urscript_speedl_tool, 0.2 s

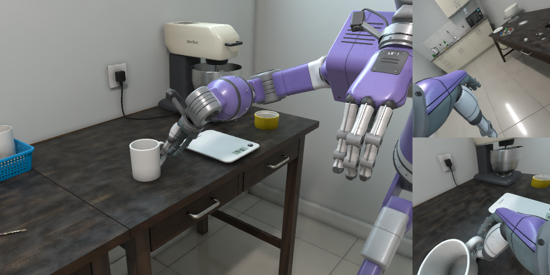R -117 432 979, -62 78 -1, 22 19 96, 28, tips 15 26 124, 21 68 125, 4 69 125, -13 69 122. L 208 210 466, 0 100 0, 66 0 75, 96, tips 15 12 123, 21 -106 124, 4 -106 125, -13 -107 122. Camera 489, 0 37 93, 100 1 0

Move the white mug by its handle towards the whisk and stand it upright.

speedl(in_tool([-0.007, -0.018, -0.047, 0.00, 0.00, 0.00]), a=5) # right
rq_move(181) # right
set_thumb([0.000, 0.000, 0.000]) # right
set_index([0.000, 0.000, 0.000]) # right
set_middle([0.000, 0.000, 0.000]) # right
set_ring([0.000, 0.000, 0.000]) # right
speedl(in_tool([0.000, 0.000, 0.000, 0.00, 0.00, 0.00]), a=5) # left
rq_move(0) # left
set_thumb([0.000, 0.000, 0.000]) # left
set_index([0.000, 0.000, 0.000]) # left
set_middle([0.000, 0.000, 0.000]) # left
set_ring([0.000, 0.000, 0.000]) # left
